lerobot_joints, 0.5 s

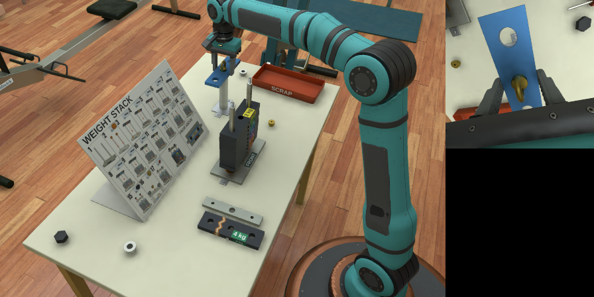R joints -18 16 84 0 80 64, 783 241 174, 0 0 -100, 72 70 0, 54. Base. Camera -282 629 914, 67 -24 -71, -34 -94 0
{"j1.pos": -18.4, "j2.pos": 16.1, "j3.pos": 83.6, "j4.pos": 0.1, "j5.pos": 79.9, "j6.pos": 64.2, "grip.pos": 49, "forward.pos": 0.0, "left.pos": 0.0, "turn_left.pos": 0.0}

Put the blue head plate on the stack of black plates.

{"j1.pos": -18.4, "j2.pos": 16.0, "j3.pos": 73.4, "j4.pos": 0.1, "j5.pos": 90.2, "j6.pos": 64.3, "grip.pos": 40, "forward.pos": -0.2, "left.pos": 0.1, "turn_left.pos": 0.0}
